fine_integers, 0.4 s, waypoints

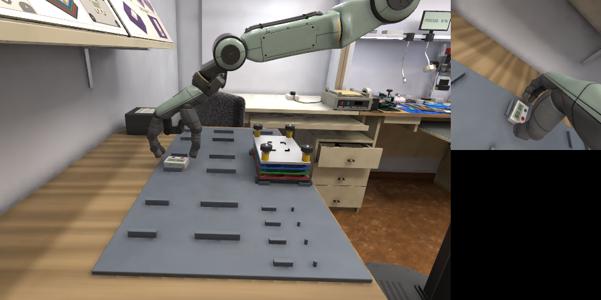R 777 146 50, -1 0 -100, 100 5 -1, 64, tips 19 14 148, 31 98 150, 8 97 150, -13 49 79. Base. Camera 570 716 281, 14 -92 -36, -99 -16 3
77679,14594,4994,-21664,-22676,95,6408,1900,1436,14830,3078,9771,14984,793,9738,14981,-1326,4871,7936,0,0,0

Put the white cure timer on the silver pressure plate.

77679,14594,2994,-21700,-22751,47,6441,1904,1416,14829,3075,9787,14985,789,9820,14978,-1325,4886,7876,3,-1,0
